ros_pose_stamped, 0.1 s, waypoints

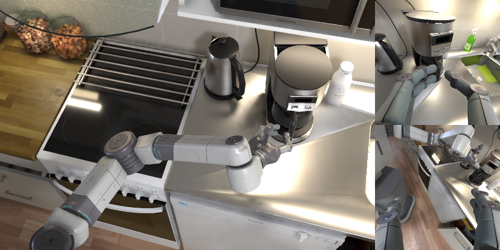R 480 -210 381, 0 80 -60, 94 20 27, 126, tips 0 -75 146, 12 74 147, -12 74 147. L 744 199 266, 84 33 -42, 37 -93 2, 15, tips 0 22 146, 12 -10 147, -12 -10 147. Camera 226 -208 1332, 25 47 -85, 82 -57 -7
right_pose: {position: {x: 0.4800, y: -0.2096, z: 0.3811}, orientation: {x: -0.517, y: -0.729, z: -0.366, w: 0.259}}
right_gripper: {position: 0.1261}
right_thumb: {thumb_x: 0.0000, thumb_y: -0.0749, thumb_z: 0.1456}
right_index: {index_x: 0.0115, index_y: 0.0736, index_z: 0.1467}
right_middle: {middle_x: -0.0115, middle_y: 0.0736, middle_z: 0.1467}
left_pose: {position: {x: 0.7442, y: 0.1990, z: 0.2659}, orientation: {x: -0.826, y: -0.165, z: -0.531, w: 0.096}}
left_gripper: {position: 0.0151}
left_thumb: {thumb_x: 0.0000, thumb_y: 0.0224, thumb_z: 0.1456}
left_index: {index_x: 0.0115, index_y: -0.0098, index_z: 0.1469}
left_middle: {middle_x: -0.0115, middle_y: -0.0098, middle_z: 0.1469}

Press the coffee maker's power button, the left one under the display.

right_pose: {position: {x: 0.4800, y: -0.2094, z: 0.3815}, orientation: {x: -0.516, y: -0.730, z: -0.367, w: 0.259}}
left_pose: {position: {x: 0.7745, y: 0.1955, z: 0.2585}, orientation: {x: -0.804, y: -0.231, z: -0.528, w: 0.146}}
left_gripper: {position: 0.0052}
left_thumb: {thumb_x: 0.0000, thumb_y: 0.0173, thumb_z: 0.1456}
left_index: {index_x: 0.0115, index_y: -0.0044, index_z: 0.1469}
left_middle: {middle_x: -0.0115, middle_y: -0.0044, middle_z: 0.1469}
